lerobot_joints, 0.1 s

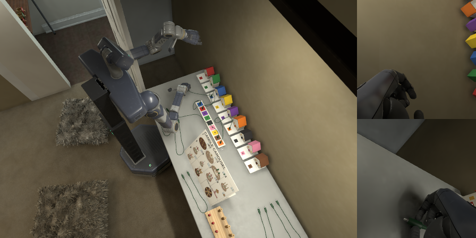R joints 26 21 -63 79 19 -51 -14, 497 -25 5, 10 -10 -99, 70 72 0, 3, tips 17 34 107, 18 59 108, 6 44 74, -10 40 66, -21 39 59. L joints -12 92 -34 75 27 -105 -23, 558 -53 552, 56 32 -76, -50 87 0, 12, tips 18 -28 106, 18 -65 107, 7 -44 75, -10 -41 66, -21 -39 59. Torso joints 617. Base. Camera -173 -831 1607, 26 36 -89, 77 -64 -3
{"right_j1.pos": 26.2, "right_j2.pos": 21.0, "right_j3.pos": -62.5, "right_j4.pos": 79.1, "right_j5.pos": 18.6, "right_j6.pos": -51.4, "right_j7.pos": -14.2, "right_grip.pos": 3, "right_thumb_x.pos": 17.5, "right_thumb_y.pos": 33.5, "right_thumb_z.pos": 106.7, "right_index_x.pos": 18.4, "right_index_y.pos": 59.3, "right_index_z.pos": 108.1, "right_middle_x.pos": 6.4, "right_middle_y.pos": 43.7, "right_middle_z.pos": 74.0, "right_ring_x.pos": -9.8, "right_ring_y.pos": 40.2, "right_ring_z.pos": 66.1, "right_little_x.pos": -21.1, "right_little_y.pos": 39.2, "right_little_z.pos": 59.3, "left_j1.pos": -12.3, "left_j2.pos": 91.7, "left_j3.pos": -33.8, "left_j4.pos": 74.9, "left_j5.pos": 26.6, "left_j6.pos": -104.6, "left_j7.pos": -23.5, "left_grip.pos": 12, "left_thumb_x.pos": 17.6, "left_thumb_y.pos": -28.0, "left_thumb_z.pos": 106.3, "left_index_x.pos": 17.6, "left_index_y.pos": -65.4, "left_index_z.pos": 107.4, "left_middle_x.pos": 6.5, "left_middle_y.pos": -44.0, "left_middle_z.pos": 74.7, "left_ring_x.pos": -10.3, "left_ring_y.pos": -40.6, "left_ring_z.pos": 66.0, "left_little_x.pos": -21.3, "left_little_y.pos": -39.5, "left_little_z.pos": 59.3, "t1.pos": 616.8, "forward.pos": 0.0, "left.pos": 0.0, "turn_left.pos": 0.0}

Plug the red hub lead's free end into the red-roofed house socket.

{"right_j1.pos": 26.2, "right_j2.pos": 20.9, "right_j3.pos": -62.5, "right_j4.pos": 79.1, "right_j5.pos": 18.6, "right_j6.pos": -51.3, "right_j7.pos": -14.2, "right_grip.pos": 0, "right_thumb_x.pos": 18.1, "right_thumb_y.pos": 33.8, "right_thumb_z.pos": 106.5, "right_index_x.pos": 19.1, "right_index_y.pos": 55.7, "right_index_z.pos": 108.0, "right_middle_x.pos": 6.4, "right_middle_y.pos": 43.3, "right_middle_z.pos": 73.7, "right_ring_x.pos": -9.8, "right_ring_y.pos": 40.3, "right_ring_z.pos": 65.9, "right_little_x.pos": -20.9, "right_little_y.pos": 39.2, "right_little_z.pos": 59.4, "left_j1.pos": -12.3, "left_j2.pos": 91.7, "left_j3.pos": -33.8, "left_j4.pos": 74.9, "left_j5.pos": 26.6, "left_j6.pos": -104.6, "left_j7.pos": -23.5, "left_grip.pos": 13, "left_thumb_x.pos": 17.6, "left_thumb_y.pos": -27.1, "left_thumb_z.pos": 106.2, "left_index_x.pos": 17.6, "left_index_y.pos": -65.2, "left_index_z.pos": 107.4, "left_middle_x.pos": 6.5, "left_middle_y.pos": -43.5, "left_middle_z.pos": 74.2, "left_ring_x.pos": -10.7, "left_ring_y.pos": -40.2, "left_ring_z.pos": 66.2, "left_little_x.pos": -21.6, "left_little_y.pos": -39.4, "left_little_z.pos": 59.6, "t1.pos": 616.8, "forward.pos": 0.0, "left.pos": 0.1, "turn_left.pos": 0.0}
